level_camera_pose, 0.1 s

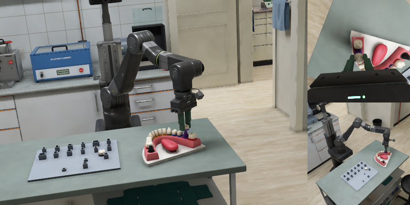R 76 597 1550, 0 100 0, -67 0 -74, 28. Base. Camera 1567, -3 30 95, 100 8 0
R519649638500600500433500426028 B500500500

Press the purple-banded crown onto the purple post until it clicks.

R520651638500600500433500426000
